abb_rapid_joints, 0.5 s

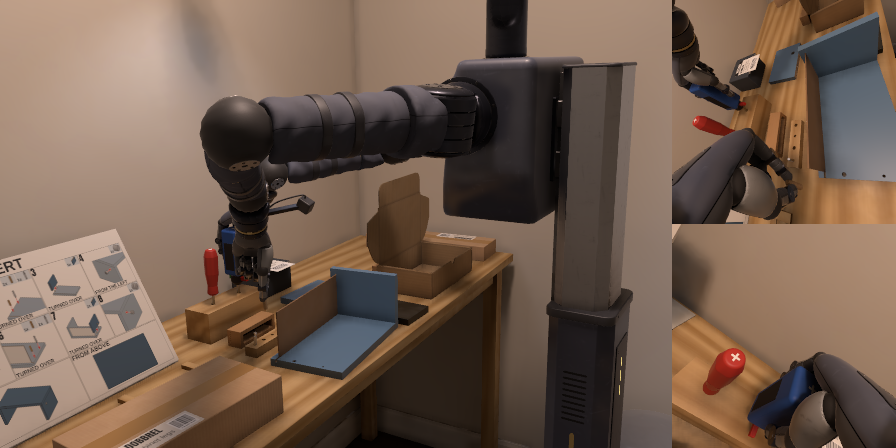R joints 73 -3 -88 59 39 -68 70, 647 98 162, 1 -1 -100, 100 3 1, 38, tips 15 19 125, 24 72 126, 6 73 125, -10 41 59, -22 41 54. L joints 97 68 -122 120 77 -41 3, 427 256 155, -11 17 -98, -62 76 20, 0, tips 15 -37 124, 16 -55 126, 6 -44 67, -10 -41 59, -21 -40 54. Torso joints 747. Base. Camera -384 1145 569, 56 -79 -23, -82 -57 -4
T_ROB_R: MoveAbsJ [73.3,-3.4,-88.1,59.3,38.5,-68.5,70.5], vmax, fine, tool0;
T_ROB_R: g_MoveTo 38.4;
T_ROB_R: Set_thumb [15.0,18.9,124.6];
T_ROB_R: Set_index [23.8,72.2,125.6];
T_ROB_R: Set_middle [6.4,72.5,125.4];
T_ROB_R: Set_ring [-10.2,41.0,59.2];
T_ROB_R: Set_little [-21.6,41.1,53.7];
T_ROB_L: MoveAbsJ [97.0,68.4,-122.1,119.5,76.5,-41.1,2.9], vmax, fine, tool0;
T_ROB_L: g_MoveTo 0.0;
T_ROB_L: Set_thumb [15.3,-36.8,124.1];
T_ROB_L: Set_index [16.1,-55.4,125.7];
T_ROB_L: Set_middle [6.4,-43.9,66.7];
T_ROB_L: Set_ring [-10.3,-41.2,58.9];
T_ROB_L: Set_little [-21.4,-40.3,53.6];
Set_torso [746.8];
Set_base [0.0,0.0,0.0];

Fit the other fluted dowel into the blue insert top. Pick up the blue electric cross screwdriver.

T_ROB_R: MoveAbsJ [73.1,-3.5,-88.2,59.0,38.4,-68.2,70.5], vmax, fine, tool0;
T_ROB_R: g_MoveTo 23.6;
T_ROB_R: Set_thumb [15.2,25.3,123.7];
T_ROB_R: Set_index [22.9,68.6,125.4];
T_ROB_R: Set_middle [6.4,69.5,124.3];
T_ROB_R: Set_ring [-10.4,41.2,59.1];
T_ROB_R: Set_little [-21.2,41.1,53.6];
T_ROB_L: MoveAbsJ [95.4,72.0,-121.4,119.2,95.5,-43.6,-35.5], vmax, fine, tool0;
T_ROB_L: g_MoveTo 0.5;
T_ROB_L: Set_thumb [16.0,-43.0,122.2];
T_ROB_L: Set_index [16.6,-50.2,124.2];
T_ROB_L: Set_middle [6.3,-43.8,66.4];
T_ROB_L: Set_ring [-10.5,-41.5,58.5];
T_ROB_L: Set_little [-21.0,-40.2,53.5];
Set_torso [749.2];
